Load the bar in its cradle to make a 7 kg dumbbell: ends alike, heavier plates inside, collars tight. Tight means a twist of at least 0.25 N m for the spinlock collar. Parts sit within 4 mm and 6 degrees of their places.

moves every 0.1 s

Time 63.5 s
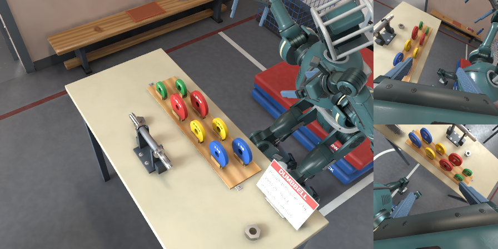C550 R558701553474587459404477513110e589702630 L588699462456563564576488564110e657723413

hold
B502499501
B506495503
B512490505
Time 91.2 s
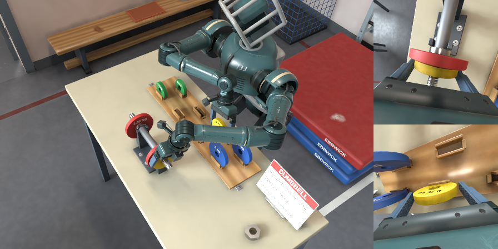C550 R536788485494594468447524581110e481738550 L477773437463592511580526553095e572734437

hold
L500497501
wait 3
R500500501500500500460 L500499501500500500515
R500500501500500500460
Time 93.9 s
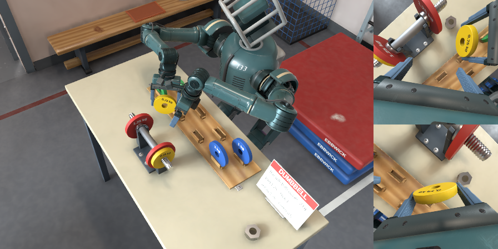C550 R474770504492594467400492501094e458741591 L491755480465593509532502595110e577716443

R446504509502476508500 L506511553507481498500
R446504504502477508500 L506513552507481498500
R446504497501477509500 L507513551507481497500
R449503488501477509500 L507513551507481497500
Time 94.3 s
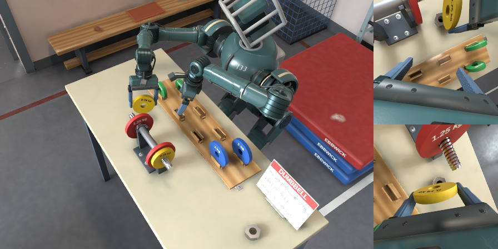C550 R451773506492594467407481468094e457745595 L494760502466594509505492600110e570709450

R460502483501480507500 L507514551506481498500
R474500481501485506500 L507515552506481498500e480479531
R486498486500491504500 L507514552507481498500
R496496492 L507513552507481498500
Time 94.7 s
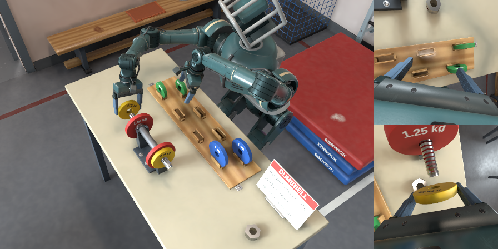C550 R438775500492594467418475448094e458745588 L496766524467594508477484596110e562701463

L507512551506481498500
L506511549506482498500
R501497500 L505509541505485498500
L504507530504489499500
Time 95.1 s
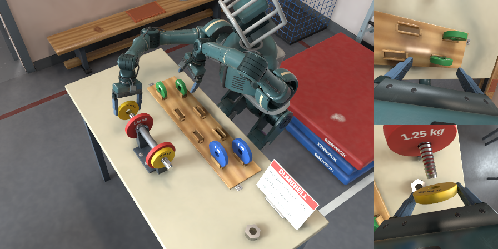C550 R437775499491594467419474448094e458745587 L499770543468594508456478587110e554695480

L502504519503493500500
hold
hold
hold
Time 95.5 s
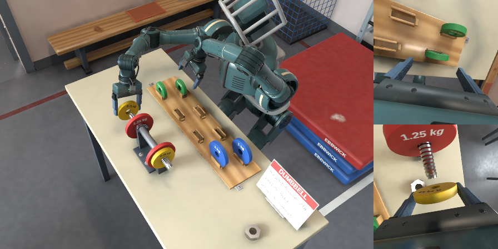C550 R437775499491594467419474448094e458745587 L500772549468594508448476582110e553694485

hold
hold
R501497500
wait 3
L497507501500500499486
L493514502499499499500
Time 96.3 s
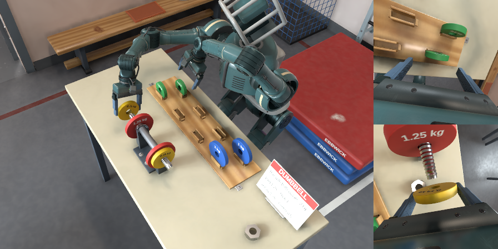C550 R438774499491594467419474448094e458745587 L499773549469595508448476582107e552694485

L490522503
L490527503
L491526502
L493522501
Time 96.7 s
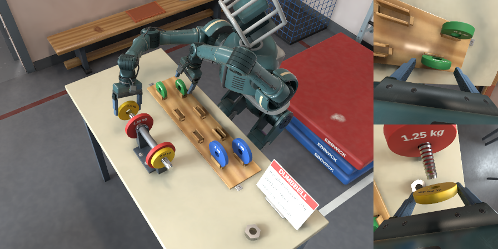C550 R438774499491594467419474448094e458745587 L495782550469595507447477582096e546698489

L495516501
L497512502
L498507501
hold
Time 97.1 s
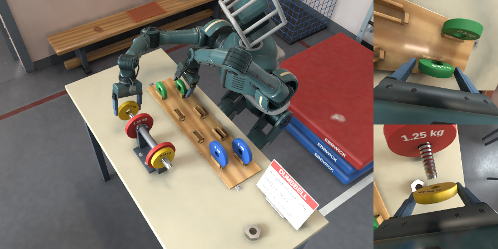C550 R438775499491594467419474448094e458745587 L493789551469595507447477582096e544699491

hold
hold
L500500500500500500460
L500500500500500500460
L501500500500500500460
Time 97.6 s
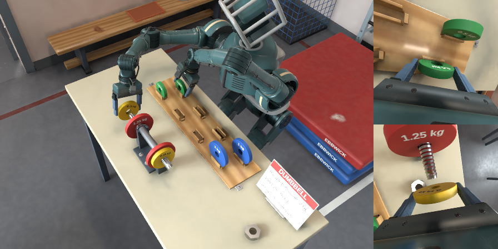C550 R438775499491594467419474448094e458745587 L493789551469595507447477582081e543700491

L501500500500500500460
L501500500500500500460
L501500500500500500490
R503497497499499500500 L501495500500500500490
R507497490498499499500 L500486500500500500490
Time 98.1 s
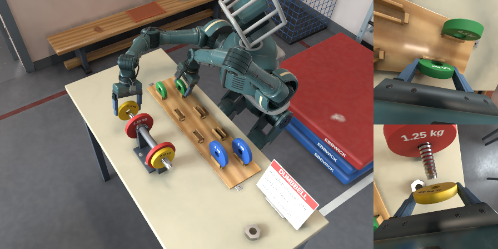C550 R438775499492594467419474447094e458745587 L493789551469595507447477582078e544699491

R511496485498499499500 L499475497500502501500
R511496485 L500468491499505501500
R511497485 L501467479497509501500
R512498482 L502472465495513502500
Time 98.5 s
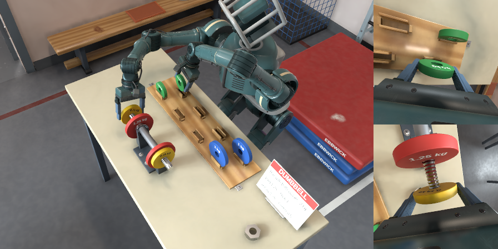C550 R442774492493594465419474447094e460745582 L493777546469595507453478586078e548698484

R515498479 L503478456495515502500e524503460
R516497478 L504484453495515501500e524506461
R513497481 L504488460496513501500
R509497486 L503492471497510501500
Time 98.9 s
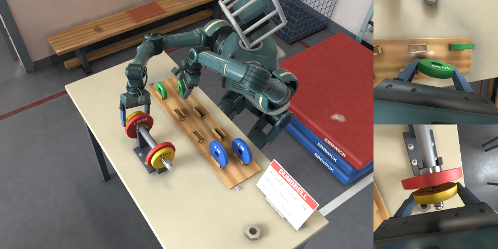C550 R448774483493594465419474447094e463744574 L494770528469595508473483595078e558700467

R506497493 L502495483497506501500
R503497498
hold
hold
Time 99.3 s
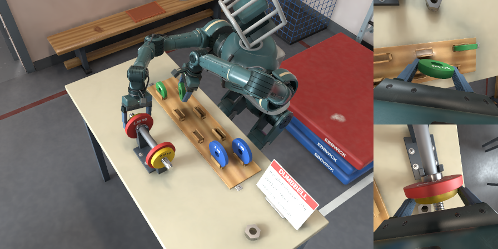C550 R449774481493594465419474447094e464744572 L494770523468595507478486596078e560702464

hold
R501499500500500500516
L501498500
hold
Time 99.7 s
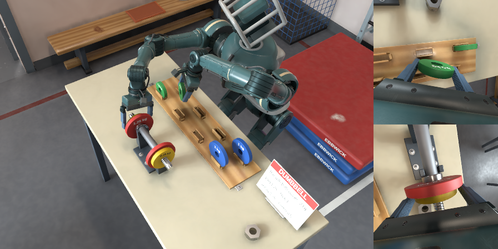C550 R449774481493593465419474447109e464743572 L495769523468595507478486596078e560701464

L500498500
hold
hold
R500496502 L501498495500502500500
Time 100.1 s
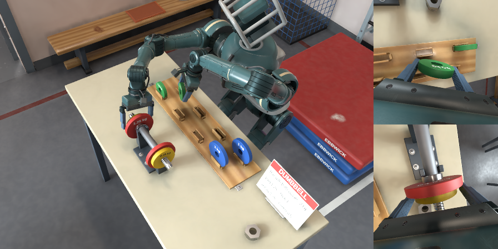C550 R449774481493593465419474447110e464743572 L495769523468595507478486596078e560701464

R501488505 L502496486499504501500
R503480510500503499500 L503494473497508501500
R505475516500510498500 L505492461496513501500
R506478523500516496500 L506492452495515501500
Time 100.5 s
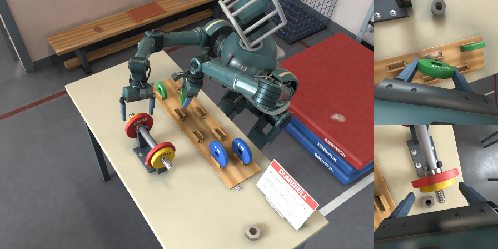C550 R451765486491594466414476455110e463740575 L496767510468595507492490599078e565705456

R510483529500521495500 L507493448494516502500
R512489535499523494500 L508494447494517502500e532518474
R513494537499523494500 L509495448494517501500
R513497538499524494500 L509496447494517501500
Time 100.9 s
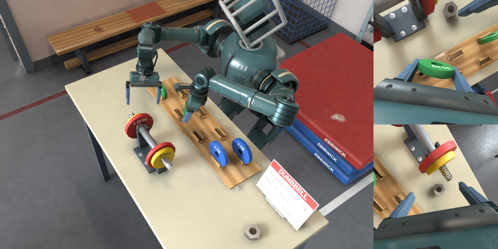C550 R455761499489594467403482482110e460738587 L499766490468594507513497599078e578714444

R513500537500524494500 L509497447494517502500
R514502537500524494500 L509498446494517502500
R514504537499524494500 L508499446494517502500e525518489
R514505537498524494500 L507500447494517501500
